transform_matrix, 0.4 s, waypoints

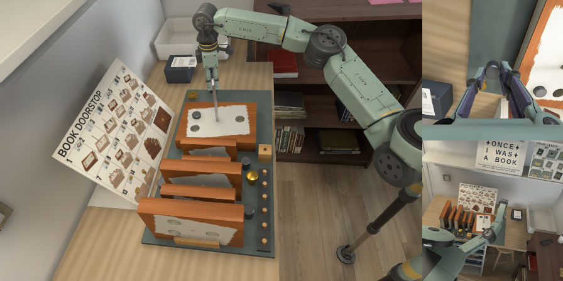R 856 -162 967, 1 -1 -100, -54 84 -1, 30. Base. Camera 424 522 1570, 37 -53 -76, -88 -47 -10
matrix: -0.841 -0.541 0.014 0.856 -0.541 0.841 -0.007 -0.162 -0.008 -0.014 -1.000 0.967; gripper: 0.030
base: 0.000 0.000 0.000

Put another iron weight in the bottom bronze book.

matrix: -0.657 -0.754 0.002 0.745 -0.754 0.657 -0.003 -0.121 0.001 -0.003 -1.000 0.996; gripper: 0.001
